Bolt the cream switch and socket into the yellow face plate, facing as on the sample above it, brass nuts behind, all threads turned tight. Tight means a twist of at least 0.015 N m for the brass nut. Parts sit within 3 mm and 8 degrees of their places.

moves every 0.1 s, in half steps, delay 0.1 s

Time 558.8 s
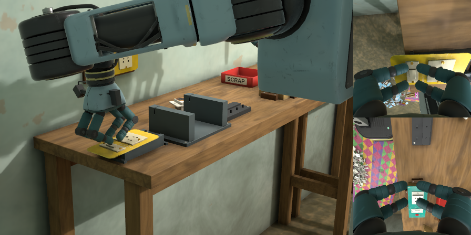C518 R565572621500600500421500561014t519485609i519515609m481515609r481485610e637518590 L465600516512599497545497589012t519515609i519486609m481486609r481514609e460534445

L508500523486356497500
L504500524483354496500e500502491
L500502524484354494500
L495502524486354493500
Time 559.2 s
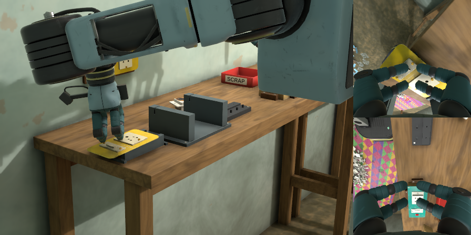C518 R565572621500600500421500561014t519485609i519515609m481515609r481485610e637518590 L465600520516599500467505594012t519515609i519486609m481486609r481514609e460535447

L492502521490354493500
L488500516493354494500
L484500514497354497500
L481500511497354499500
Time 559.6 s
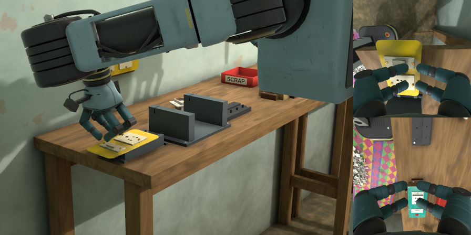C518 R565572621500600500421500561014t519485609i519515609m481515609r481485610e637518590 L463600522515598508414509549012t519515609i519486609m481486609r481514609e460536445

L481502506499354503500
L480502500496354506500
L481502495494354507500
L482502493492352508500e498498481
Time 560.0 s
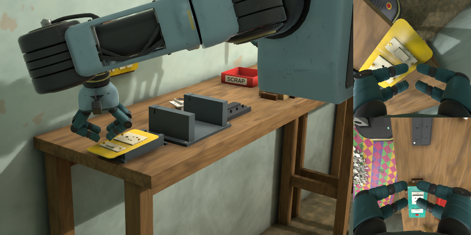C518 R565572621500600500421500561014t519485609i519515609m481515609r481485610e637518590 L459600523503599514405507471012t519515609i519486609m481486609r481514609e460537442

L484502489493352503500
L488502488496358500500
L493506488497388499500
L496512491497422499500
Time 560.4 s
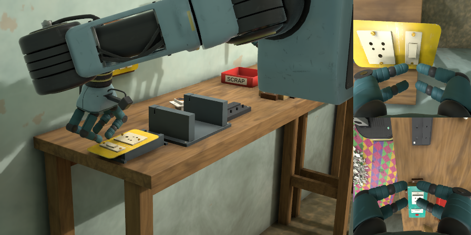C518 R565572621500600500421500561014t519485609i519515609m481515609r481485610e637519590 L457601521493599509452504413012t519515609i519486609m481486609r481514609e460538443

L500512496497456499500
hold
L502504499500492500500
hold
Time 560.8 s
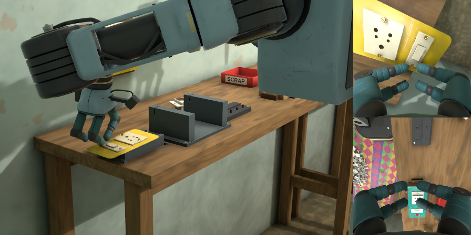C518 R565572621500600500421500561014t519485609i519515609m481515609r481485610e637519590 L456602520492599506469503405012t519515609i519486609m481486609r481514609e461539444

hold
hold
Lt500495500i500505500m500505500r500495500
hold
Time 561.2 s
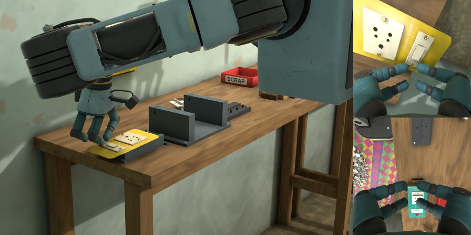C518 R565572621500600500421500561014t519485609i519515609m481515609r481485610e637519590 L456602520492599507470504405008t519512609i519488609m481488609r481512609e461539443

Lt500495500
Lt500495500i500505500m500505500r500495500
Lt500495500i500505500m500505500r500495500
Lt500495500
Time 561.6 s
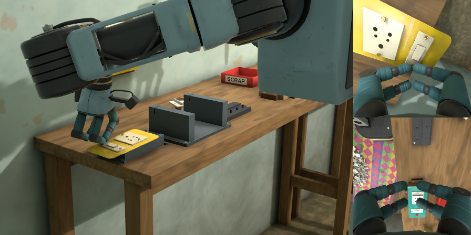C518 R565572621500600500421500561014t519485609i519515609m481515609r481485610e637519590 L456602520492599507469504405000t519507609i519493609m481493609r481507609e461539443

Lt500498499i500502499m500502499r500498499
Lt500496497i500506496m500506496r500495496
Lt500492493i500512490m500512490r500488490
Lt500489491i500516486m500516486r500484486
